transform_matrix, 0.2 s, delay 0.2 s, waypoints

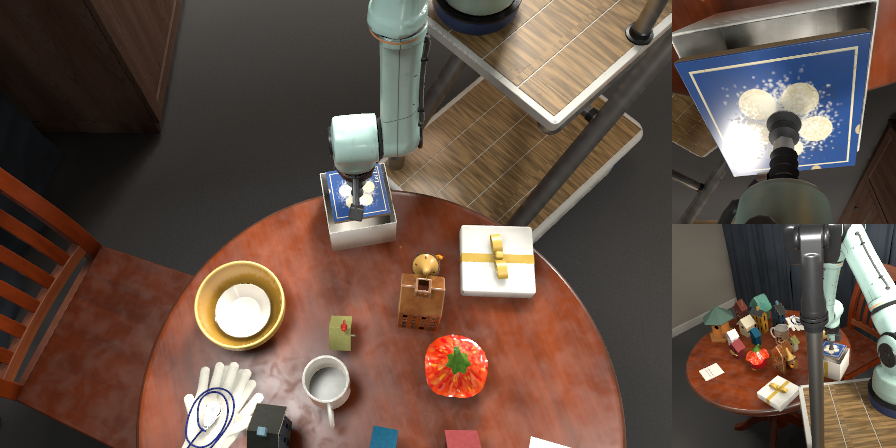R 682 50 122, 0 0 -100, 88 -47 0, 0. Camera 1031 474 1264, -22 -32 -92, -74 67 -6
matrix: 0.471 0.882 0.001 0.682 0.882 -0.471 0.002 0.050 0.002 0.000 -1.000 0.122; gripper: 0.000

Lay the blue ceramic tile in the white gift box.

matrix: 0.472 0.882 0.000 0.683 0.882 -0.472 0.002 0.051 0.002 -0.001 -1.000 0.050
